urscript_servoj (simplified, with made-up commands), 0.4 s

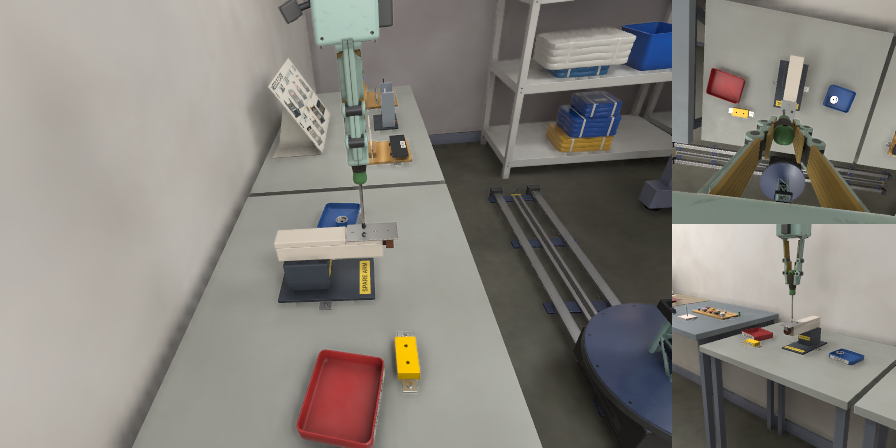R joints -9 41 79 0 61 8, 907 142 318, 0 0 -100, 3 -100 0, 30. Torso joints 156. Camera 882 706 570, 11 -80 -58, -99 -6 -11
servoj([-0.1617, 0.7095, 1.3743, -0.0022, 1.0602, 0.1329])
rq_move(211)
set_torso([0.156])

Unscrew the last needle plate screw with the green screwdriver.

servoj([-0.1622, 0.7101, 1.3716, -0.0004, 1.0630, 0.7913])
rq_move(224)
